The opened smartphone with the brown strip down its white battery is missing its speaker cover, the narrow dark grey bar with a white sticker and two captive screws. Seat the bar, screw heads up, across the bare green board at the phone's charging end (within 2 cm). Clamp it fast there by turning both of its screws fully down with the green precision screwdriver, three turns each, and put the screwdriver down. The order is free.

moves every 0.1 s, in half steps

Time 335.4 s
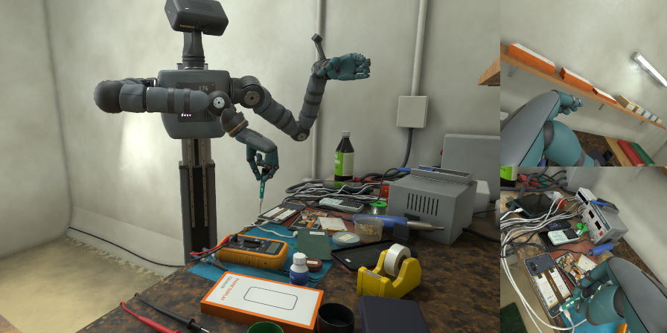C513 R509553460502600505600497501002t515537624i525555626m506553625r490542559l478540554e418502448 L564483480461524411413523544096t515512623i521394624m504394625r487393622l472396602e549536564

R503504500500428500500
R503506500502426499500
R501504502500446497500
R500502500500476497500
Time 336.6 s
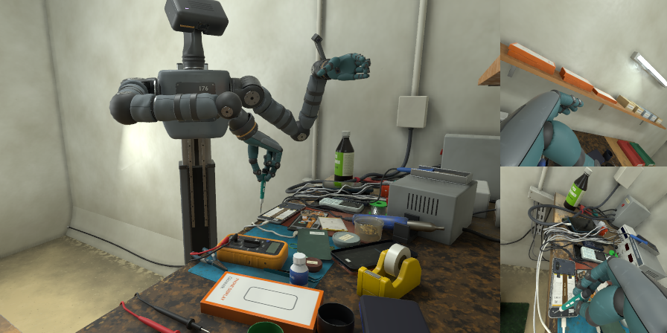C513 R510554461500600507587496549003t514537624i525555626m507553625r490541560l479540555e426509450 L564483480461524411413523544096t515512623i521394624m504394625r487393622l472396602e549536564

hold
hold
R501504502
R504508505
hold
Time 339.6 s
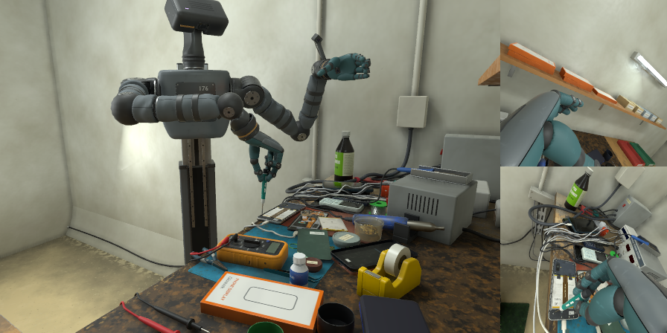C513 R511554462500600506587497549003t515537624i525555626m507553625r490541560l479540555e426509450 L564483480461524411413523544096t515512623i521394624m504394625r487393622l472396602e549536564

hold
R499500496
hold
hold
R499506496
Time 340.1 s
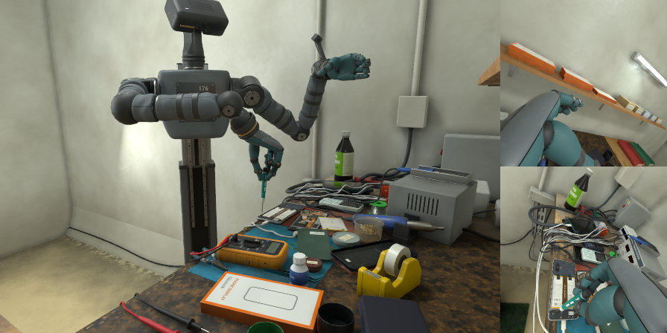C513 R511553462500600507587497549003t515537624i525555626m507553625r490541560l479540555e426509450 L564483480461524411413523544096t515512623i521394624m504394625r487393622l472396602e549536564

R496510495
hold
hold
hold
R499504496
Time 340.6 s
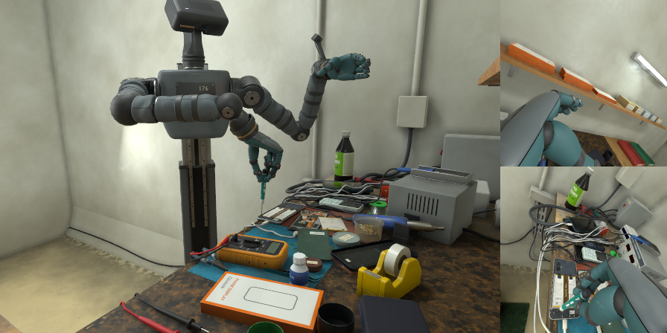C513 R510554461500600507587497549003t515537624i525555626m507553625r490541560l479540555e426509450 L564483480461524411413523544096t515512623i521394624m504394625r487393622l472396602e549536564

R499508496
R499510496
R500508497
hold
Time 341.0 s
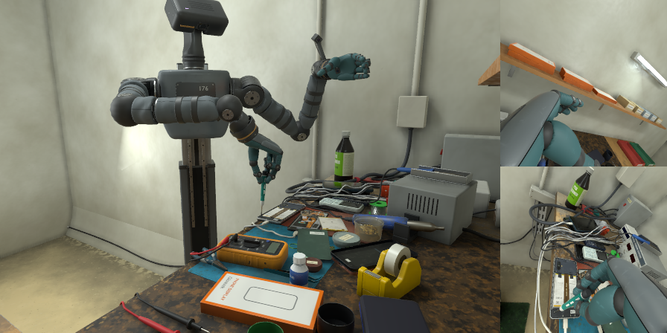C513 R510555461500600506587497549003t515537624i525555626m507553625r490541560l479540555e426510450 L564483480461524411413523544096t515512623i521394624m504394625r487393622l472396602e549536564

hold
hold
hold
R499504496500528500500e478478491
R500504493500556500500
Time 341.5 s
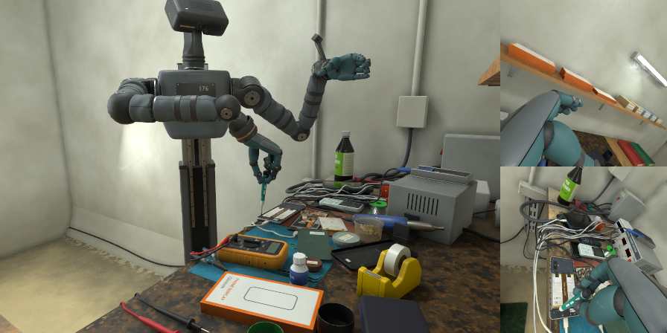C513 R510556461501600506593497536003t515537624i525555626m507553625r490541560l479540555e424508449 L564483480461524411413523544096t515512623i521394624m504394625r487393622l472396602e549536564

R497504492500564500500
R496504495500564500500t500506499m499498499
R496504495500566500500t500506498
R495504494503566500500t501507498r500501499l500501499
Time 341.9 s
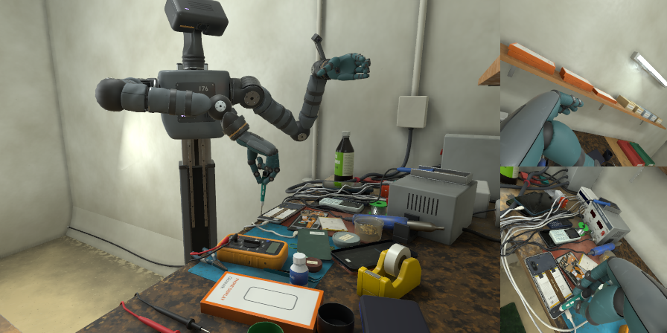C513 R510556461504600504599497489002t515537624i525555626m506553625r490541560l479540555e419501448 L564483480461524411413523544096t515512623i521394624m504394625r487393622l472396602e549536563

R495504494503566500500t501506498
R497502492500568500500
R498502494499568498500
R496502495500568497500
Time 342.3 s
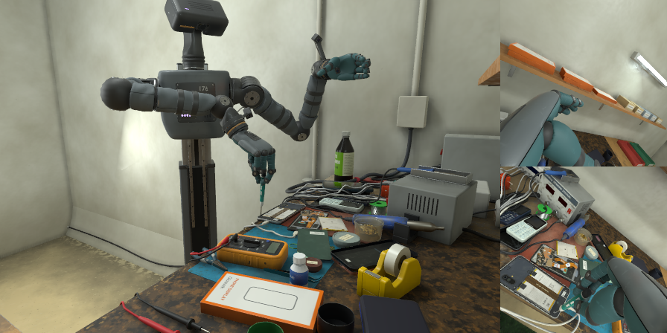C513 R509556460506600502582497442002t515537624i525555626m506553625r490542559l479541554e422500448 L564483480461524411413523544096t515512623i521394624m504394625r487393622l472396602e549536563

R496502495502566499500
R496502498500566500500
R496502498500566500500e557526519
R496502498500566500500e559540525
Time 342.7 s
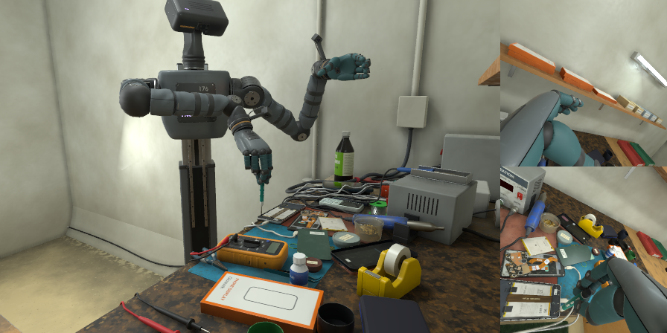C513 R508556460507600499544496410002t515537624i525555626m506553625r490542559l479541554e431504451 L564483480461524411413523544096t515512623i521394624m504394625r487393622l472396602e549536563

R494504499501566502500
R494504499501560502500
R496502498500538500500
hold
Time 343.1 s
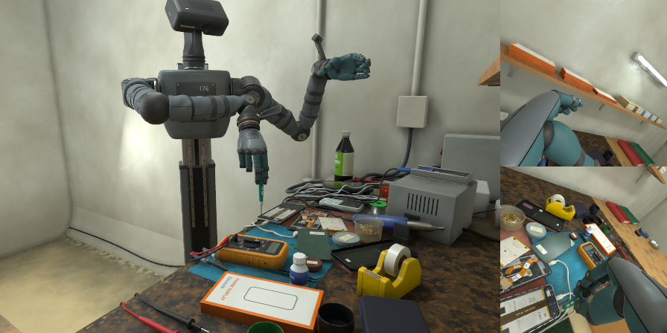C513 R508555460506600497510497401002t515537624i525555626m506553625r490542559l479541554e441509456 L564483480461524411413523544096t515512623i521394624m504394625r487393622l472396602e549536564

hold
hold
hold
R499494498
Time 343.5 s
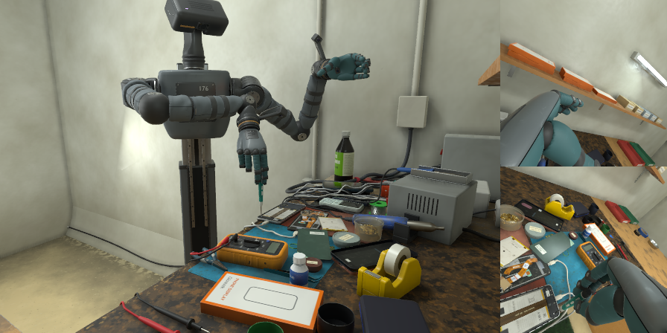C513 R507555460506600497510497401002t515537624i525555626m506553625r490542559l479541554e441509456 L564483480461524411413523544096t515512623i521394624m504394625r487393622l472396602e549536563

R499488498500494500500
R502490496500464500500
R502498493500430500500
R502502493500414500500e429480469
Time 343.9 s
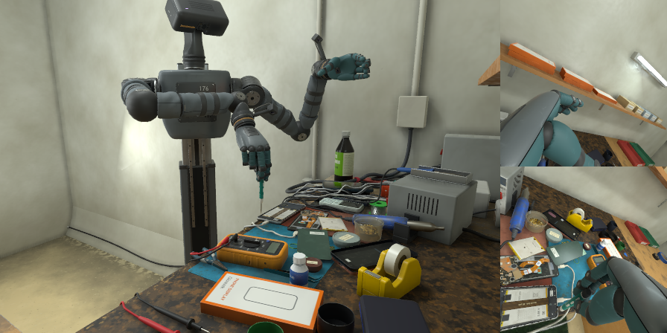C513 R508553460506600499544496410002t515537624i525555626m506553625r490542559l479541554e435507452 L564483480461524411413523544096t515512623i521394624m504394625r487393622l472396602e549536563

R502502496502412499500
R503502498503414500500
R504502499500414500500
R504502499500416500500
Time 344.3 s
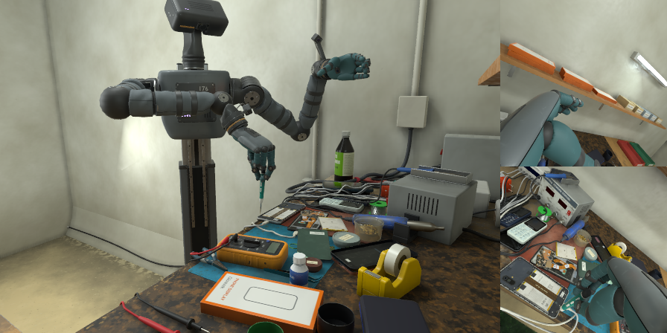C513 R509553460505600503589497455002t515537624i525555626m506553625r490542559l479541554e421505448 L564483480461524411413523544096t515512623i521394624m504394625r487393622l472396602e549536563

R504502499500420500500e479480496
R504502499502424499500
R503502500502428499500
R503504500500430500500
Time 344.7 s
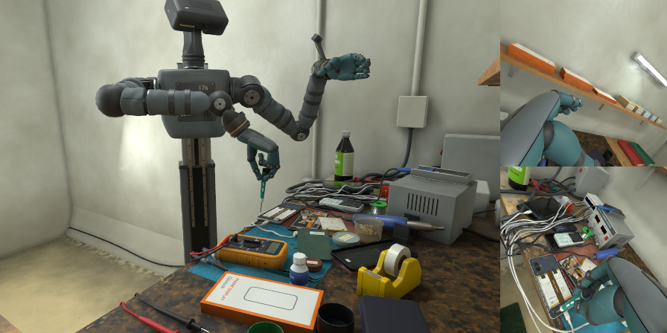C513 R510553460502600506600497509002t515537624i525555626m506553625r490542559l479541554e419504448 L564483480461524411413523544096t515512623i521394624m504394625r487393622l472396602e549536564

R503504500499426498500
R501504502500426497500
R500504503502450499500
hold
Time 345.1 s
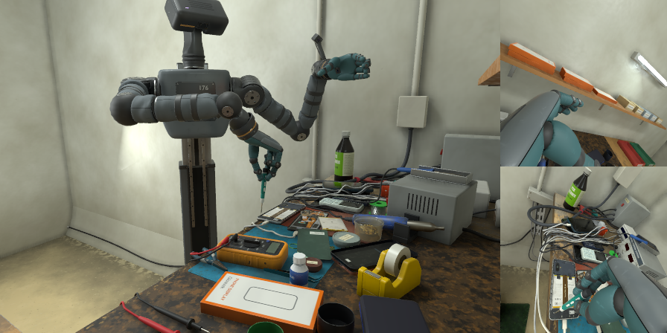C513 R510554462500600507587496549002t515537624i525555626m506553625r490542559l479541554e426509450 L564483480461524411413523544096t515512623i521394624m504394625r487393622l472396602e549536564

hold
hold
hold
hold
R500504497t500506498i498496498
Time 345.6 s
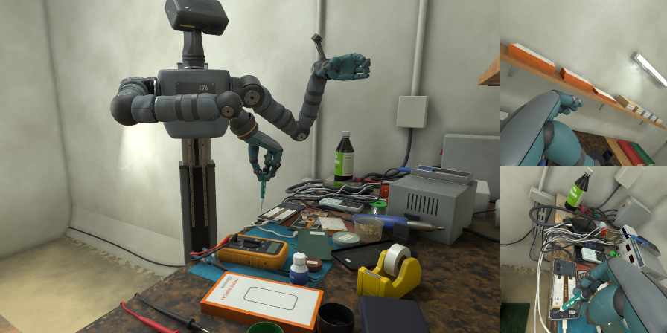C513 R510554461500600507587497549002t515537624i525555626m506553625r490542559l479541554e426509450 L564483480461524411413523544096t515512623i521394624m504394625r487393622l472396602e549536564

R500508497
hold
Rt500505499i499496499
Rt500504499
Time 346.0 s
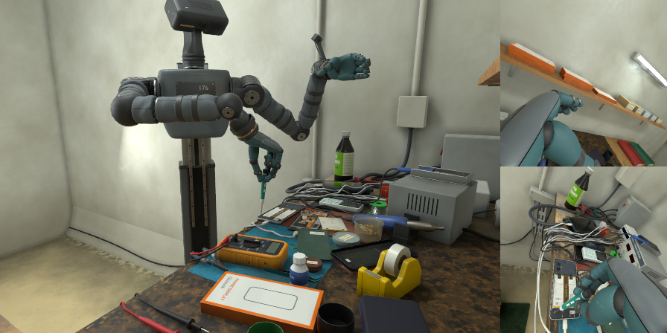C513 R510554462500600507587497549002t514537624i524556626m506553625r490542559l479541554e426510450 L564483480461524411413523544096t515512623i521394624m504394625r487393622l472396602e549536564

Rl500499501
Rr500499501
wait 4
R500504497
R500508497
